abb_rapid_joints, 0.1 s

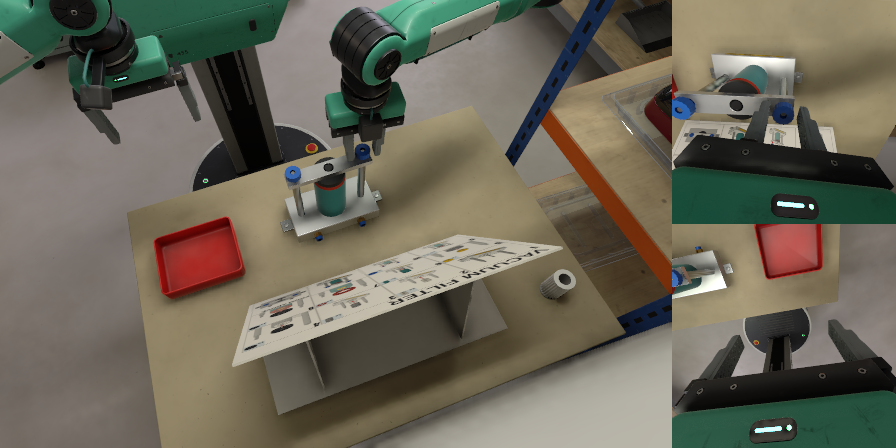R joints 97 38 -69 126 -71 107 -88, 404 -129 273, 0 0 -100, 0 -100 0, 110. L joints 91 45 -82 118 -85 97 67, 493 170 175, 0 0 -100, 13 99 0, 36. Torso joints 587. Base. Camera 888 -3 745, -44 13 -89, 34 94 -3
T_ROB_R: MoveAbsJ [96.5,38.2,-69.1,126.3,-70.6,106.6,-88.0], vmax, fine, tool0;
T_ROB_R: g_MoveTo 110.0;
T_ROB_L: MoveAbsJ [91.3,44.7,-82.1,118.4,-85.3,97.3,66.7], vmax, fine, tool0;
T_ROB_L: g_MoveTo 35.7;
Set_torso [587.0];
Set_base [0.0,0.0,0.0];

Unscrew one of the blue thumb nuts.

T_ROB_L: MoveAbsJ [90.3,44.6,-80.7,118.4,-85.6,98.1,37.2], vmax, fine, tool0;
Set_base [-0.1,0.0,0.0];
